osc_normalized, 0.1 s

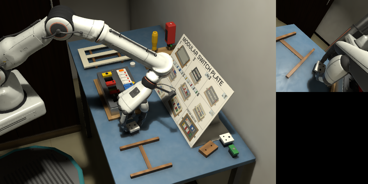R 433 -407 43, -4 1 -100, -99 16 4, 23, tips 21 35 176, 22 96 178, 9 63 89, -14 60 80, -31 59 72. Base. Camera -160 -1231 1155, 45 59 -67, 79 -61 -1

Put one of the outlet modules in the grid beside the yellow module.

[0.000, 0.000, 0.051, 0.000, 0.000, 0.000, 0.89, 0.000, 0.000, 0.000, 0.000, 0.000, 0.000, 0.000, 0.000, 0.000, 0.000, 0.000, 0.000, 0.000, 0.000, 0.000, 0.000, 0.000, 0.000]
